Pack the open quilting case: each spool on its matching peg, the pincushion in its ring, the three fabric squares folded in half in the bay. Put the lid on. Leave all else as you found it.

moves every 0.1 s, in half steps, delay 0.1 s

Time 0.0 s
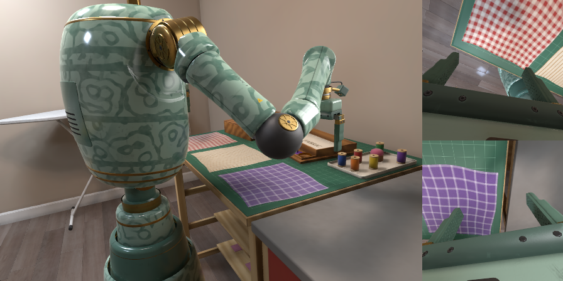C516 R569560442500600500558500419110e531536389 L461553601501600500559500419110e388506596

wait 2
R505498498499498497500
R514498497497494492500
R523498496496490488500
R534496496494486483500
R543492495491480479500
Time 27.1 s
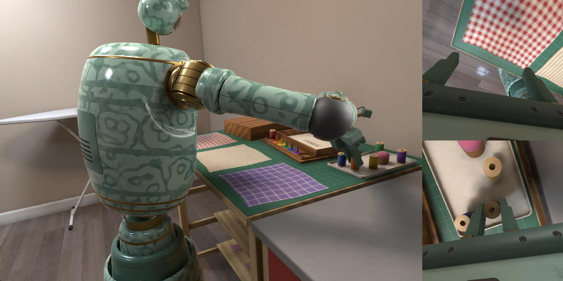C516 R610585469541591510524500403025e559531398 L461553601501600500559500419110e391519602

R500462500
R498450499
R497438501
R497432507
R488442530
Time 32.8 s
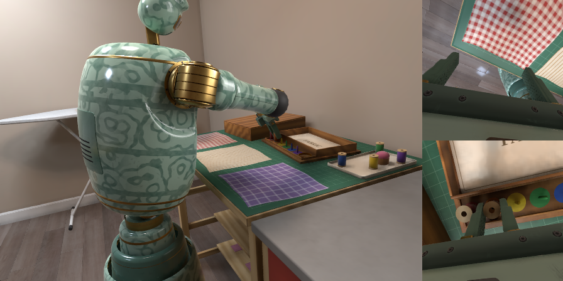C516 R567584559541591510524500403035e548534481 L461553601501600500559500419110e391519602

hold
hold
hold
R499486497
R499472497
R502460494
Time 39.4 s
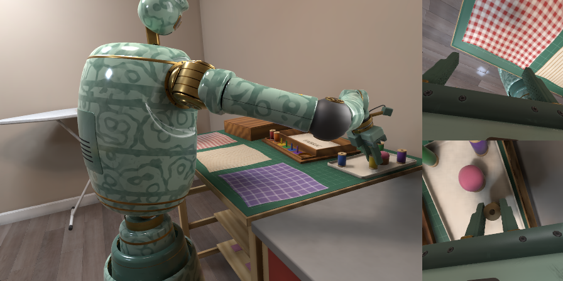C516 R626585470541591510524500403025e562533406 L461553601501600500559500419110e391519602

hold
R498488499
R498474499
R501458498
R500448500
R497436503
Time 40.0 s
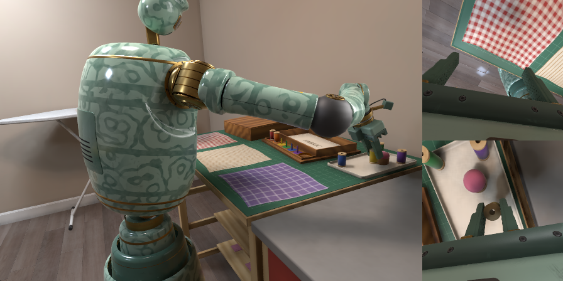C516 R626578470541591510524500403025e562530405 L461553601501600500559500419110e391519602

R494430510
R479442531
R463464552
R454484564
R452492567501500498500e513496539
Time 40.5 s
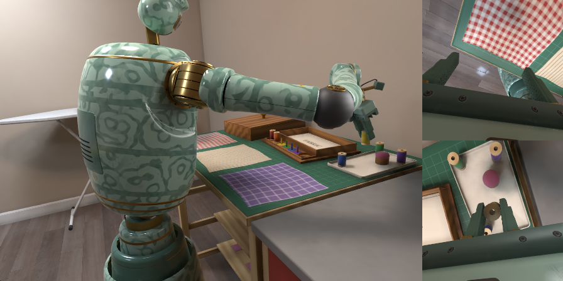C516 R619566479541591510524500403025e565527410 L461553601501600500559500419110e391519602

R452498567
R452498569
R449500570500500500500
R452500569
R453498565
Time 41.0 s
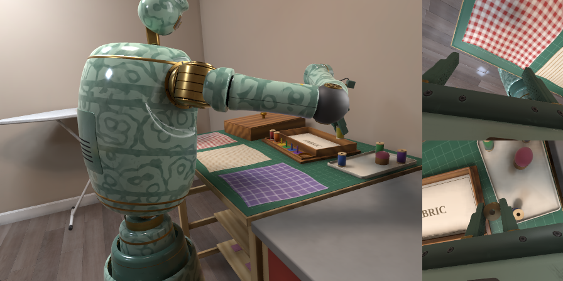C516 R606566498541591510524500403025e568528423 L461553601501600501559500419110e391519602

R453498565
R450498568
R449498570
R450498568
R450498567501500498500
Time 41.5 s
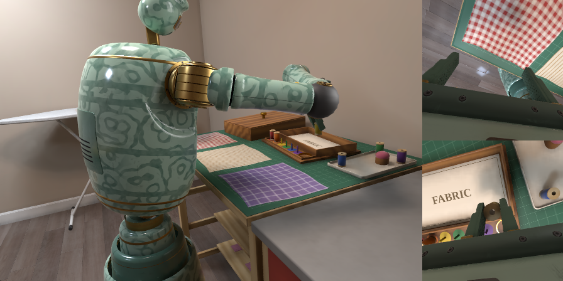C516 R593566516541591510524500403025e568527440 L461553601501600501559500419110e391519602

R452498569
R452498569
R450498568
R450498567
R450498567
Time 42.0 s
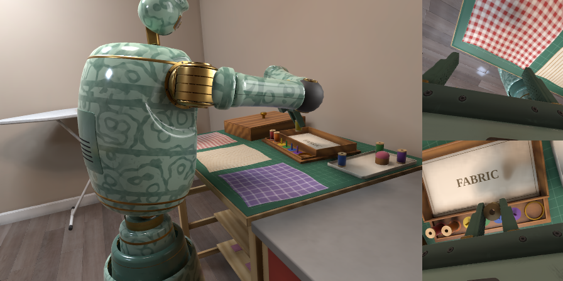C516 R581566534541591509524500403025e564526458 L461553601501600501559500419110e391519602

R451500565
R457504561
R463512552
R474524533
R488532515
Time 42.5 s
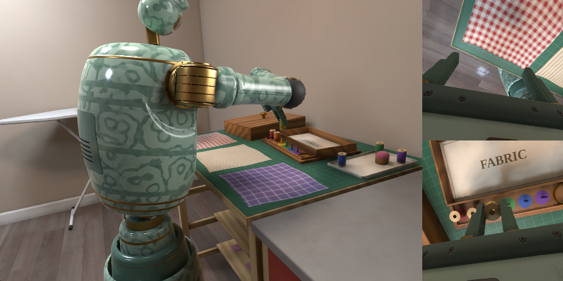C516 R571569548541591509523499403025e557526472 L461553601501600500559500419110e391519602

R497530503
R498522499
R498510499
hold
hold
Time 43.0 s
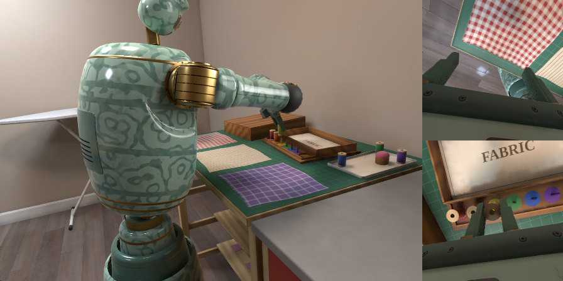C516 R570574549541591510524500403025e556529472 L461553601501600500559500419110e391519602

hold
R501502498
R501508498
R501512498
R501512498
R500510500
R500510500
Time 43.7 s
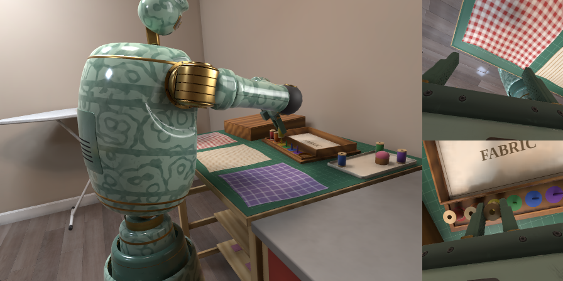C516 R570577549541591510524500403025e556531472 L461553601501600500559500419110e391519602

R498510499
R498512499
R499516497
R501518498
R501516498
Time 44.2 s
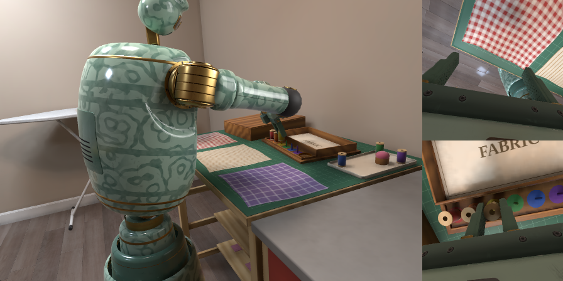C516 R570581548541591510524500403025e555533472 L461553601501600500559500419110e391519602

R498514499
R498512499
R500510500
R500506500
R498504499
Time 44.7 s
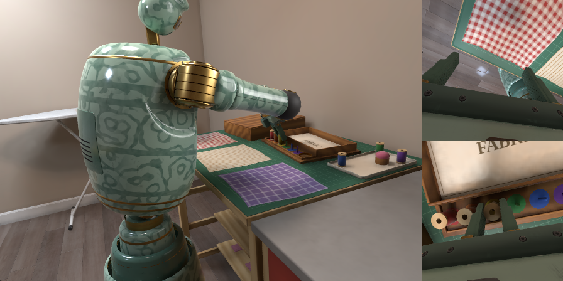C516 R571584549541591510524500403025e555535472 L461553601501600500559500419110e391519602

R498502499
hold
hold
R501502498500500500510
R501502498500500500507
hold
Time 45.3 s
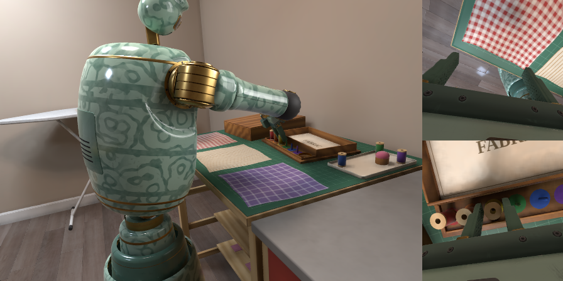C516 R571585548541591510524500403032e555535472 L461553601501600500559500419110e391519602

R498498499
hold
hold
hold
R500488500
R500476500
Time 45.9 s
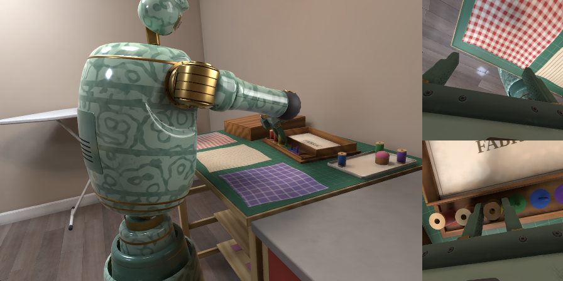C516 R570584549541591510524500403032e555535472 L461553601501600500559500419110e391519602

R503462499
R507454494
R518446486
R533448476
R548460465500498500500
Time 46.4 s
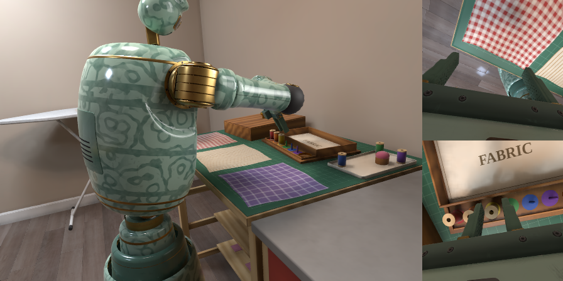C516 R574572546541591510524500403032e558529469 L461553601501600500559500419110e391519602

R558478456500498500503
R563490454500498500500
R561496453500496500500
R563500454
R563500454500496500500
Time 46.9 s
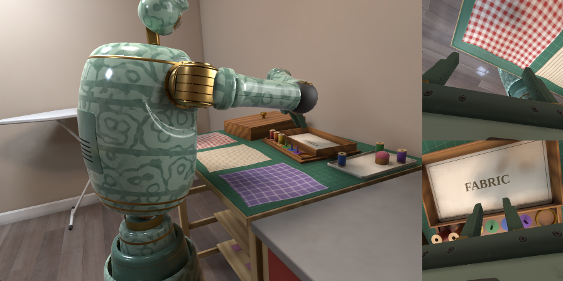C516 R590569534541591512527500404035e564528457 L461553601501600500559500419110e391519602

R563500454
R561498453499496502500
R561500453
R564500452500496500503
R563500454
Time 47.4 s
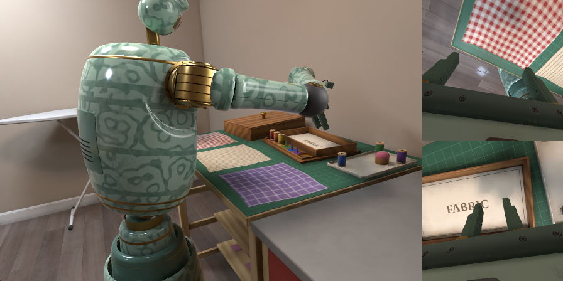C516 R607569522540591513530500405038e566529446 L461553601501600500559500419110e391519602

R561498453500498500500
R561500455500496500500
R561500453
R561500453498496499500
R563498454
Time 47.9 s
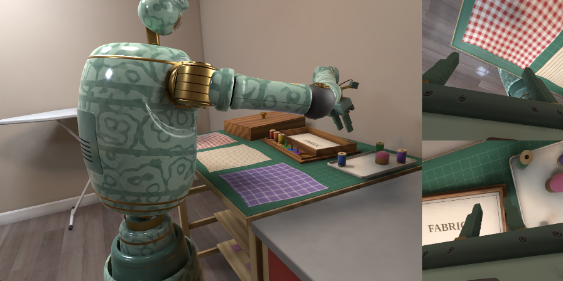C516 R624569510540591514533500406038e568528440 L461553601501600500559500419110e391519602

R562498456500496500500
R561498455500496500503
R557502458
R550510466500498500500
R536520480
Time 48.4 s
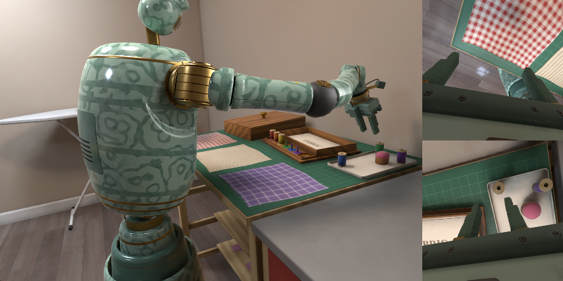C516 R639570499539591515536500407041e568527440 L461553601501600501559500419110e391519602

R523528492
R511526500
R506518502
R502508501
hold
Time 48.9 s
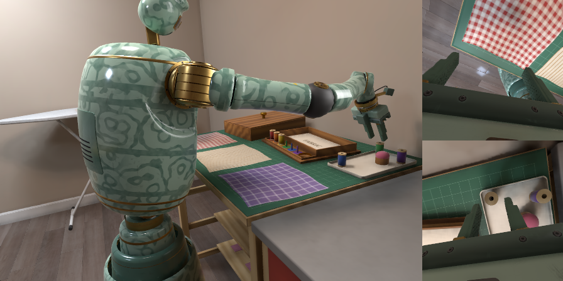C516 R643576498539591515536500407041e567528443 L461553601501600500559500419110e391519602

hold
hold
R502506501
R504512501
R507518503
R509520504500500500497
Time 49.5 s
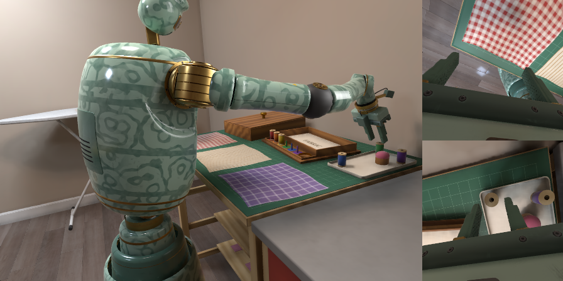C516 R644578499539591515536500407041e567529445 L461553601501600500559500419110e391519602

R509522504
R509522504
R509520504
R507516503
R505510504
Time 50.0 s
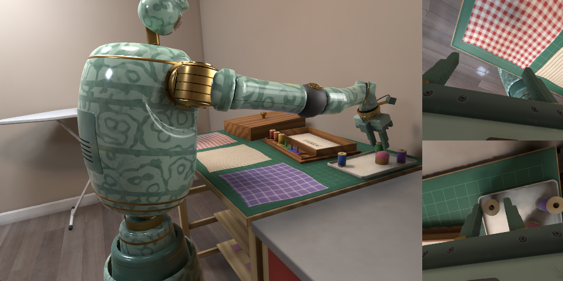C516 R646584500539591515536500407038e565529451 L461553601501600500559500419110e391519602

R502508501
hold
hold
R500498500
hold
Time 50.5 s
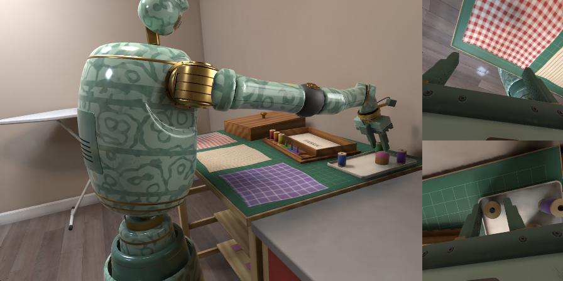C516 R647585500539591515536500407038e565529453 L461553601501600500559500419110e391519602

R500498500
hold
R500498500500500500496
hold
R498498499500500500496
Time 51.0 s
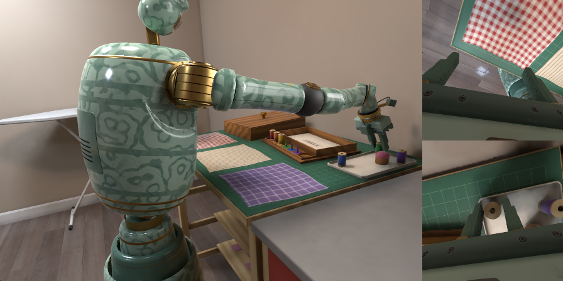C516 R647585500539591515536500407034e565529453 L461553601501600500559500419110e391519602

hold
R499500497500500500496
hold
R500498500501500498496
hold
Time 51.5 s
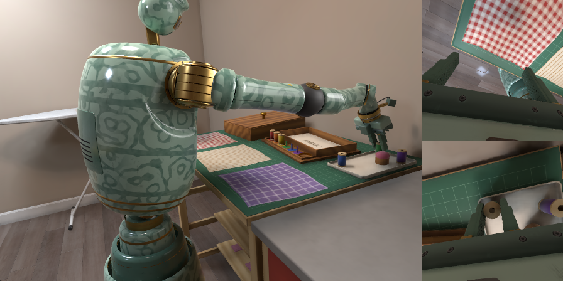C516 R647585500540591515536500407024e565529452 L461553601501600500559500419110e391519602

R501500498500500500496
hold
hold
hold
R498488499
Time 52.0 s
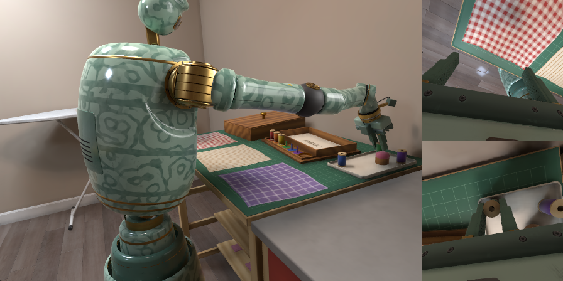C516 R647585500540591515536500407024e565529453 L461553601501600500559500419110e391519602

R498474499
R500460500
R500450500
R497438501
R490430503
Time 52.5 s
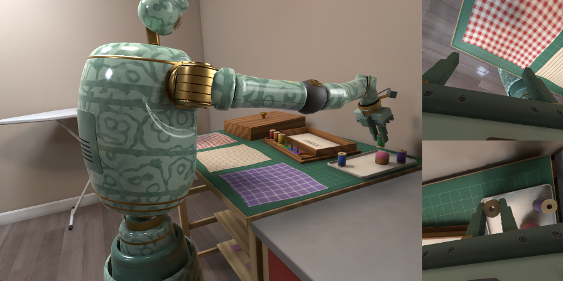C516 R647575500540591515536500407024e566526450 L461553601501600500559500419110e391519602

R471442514e508484473
R449460525500502500500e506496468
R433482534500504500500e503508471
R429494534500504500500e502512479
R429500534500504500500
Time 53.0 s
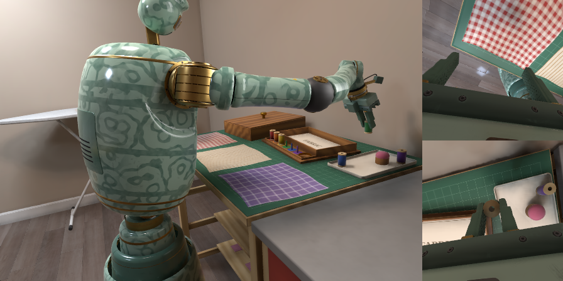C516 R634565507541590514534499406024e568525443 L461553601501600500559500419110e391519602

R428502536501504503500
R425502537501504503500
R425500537
R427500538500502500500
R427500538500504500500
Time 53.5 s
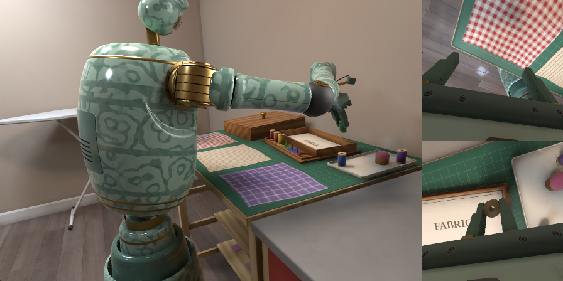C516 R615566516540591513531500405024e567528443 L461553601501600500559500419110e391519602

R427500538500504500500
R428500536500504500500
R428498536
R428498536500504500500
R427498538
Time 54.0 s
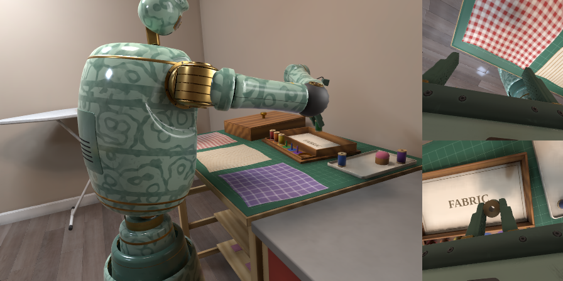C516 R596566526541591512528500404024e566528450 L461553601501600500559500419110e391519602

R428498536500504500500
R428498536
R429500534500504500500
R434506532
R444514528502502501500
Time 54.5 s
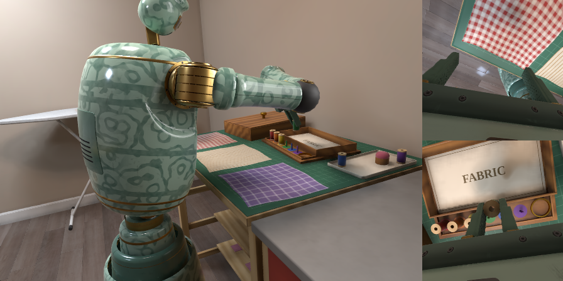C516 R578566536541591510524499403024e563527460 L461553601501600500559500419110e391519602

R466526517
R484534507
R496530500500500500500
R498520499
R500508500
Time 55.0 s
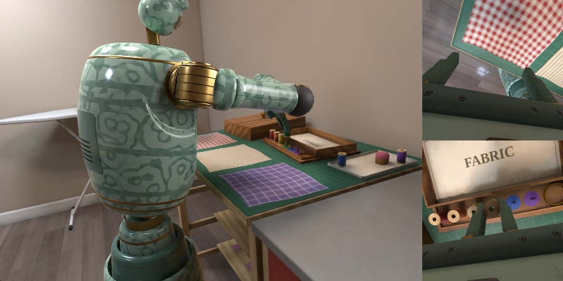C516 R573573538541591510524500403024e561531462 L461553601501600500559500419110e391519602

hold
hold
hold
R497502497
R493506497
R493510497
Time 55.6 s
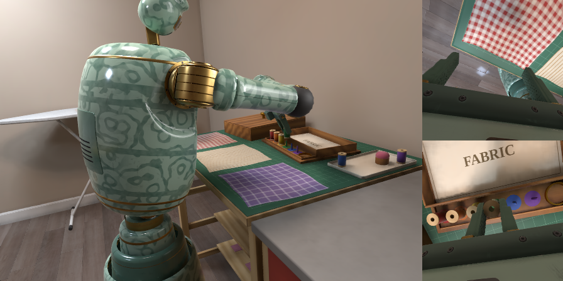C516 R572575538541591510524500403024e561531462 L461553601501600500559500419110e391519602

R496512499
R498510499
R498510499
R498510499
R501512498
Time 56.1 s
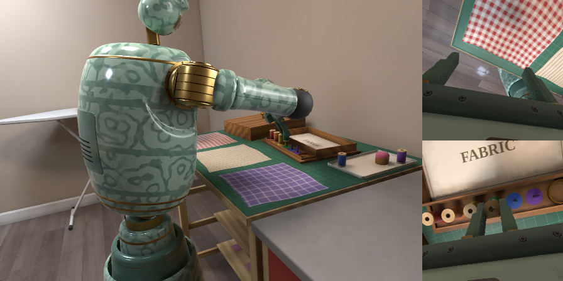C516 R572578538541591510524500403024e561533462 L461553601501600500559500419110e391519602

R501514498
R499516497
R498518499
R500516500
R500512500
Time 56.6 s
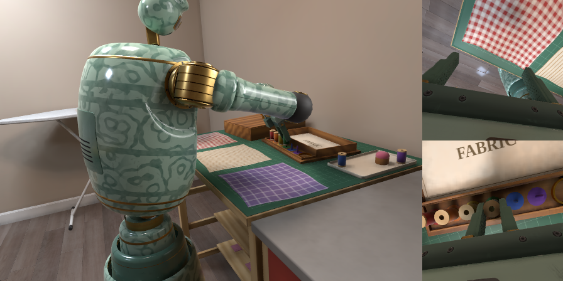C516 R572582538541591510524500403024e560536462 L461553601501600500559500419110e391519602

R498508499
R498506499
R498506499
hold
hold
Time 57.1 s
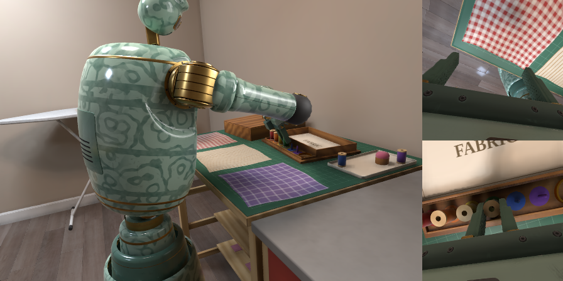C516 R572584538541591510524500403024e560537461 L461553601501600501559500419110e391519602

R501502498500500500510
R501502498500500500509
hold
R498498499
hold
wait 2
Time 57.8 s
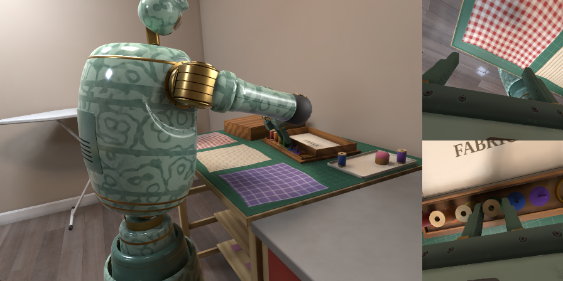C516 R572584538541591510524500403033e560537461 L461553601501600500559500419110e391519602

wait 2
R500488500
R500476500
R501462496
R503452493
R510444480
R516444463
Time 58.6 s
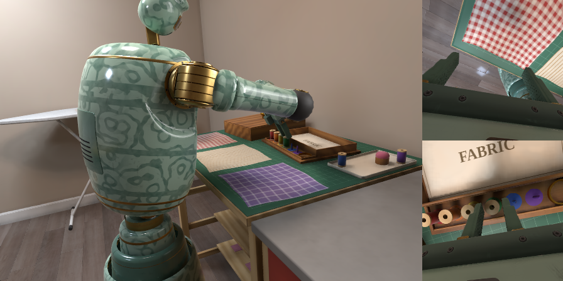C516 R572575537541591510524500403033e562531460 L461553601501600500559500419110e391519602

R526460444
R531480431499500502503
R534494425
R534500425
R534500425
